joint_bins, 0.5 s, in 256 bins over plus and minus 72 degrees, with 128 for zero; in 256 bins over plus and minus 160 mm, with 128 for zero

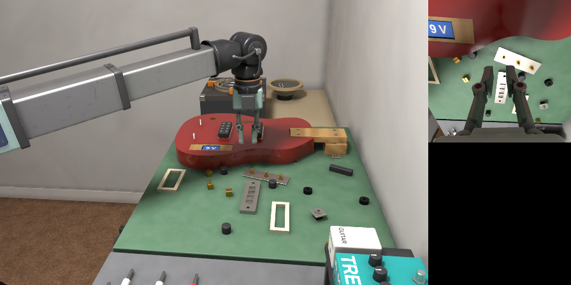R joints 51 95 174 188 0 -96 -57, 563 -636 107, -1 0 -100, 11 -99 -1, 20. Torso joints 621. Base. Camera -322 -708 526, 88 16 -44, 16 -99 -5

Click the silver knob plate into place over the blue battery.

132 123 133 133 128 134 124 53 128 128 128 128
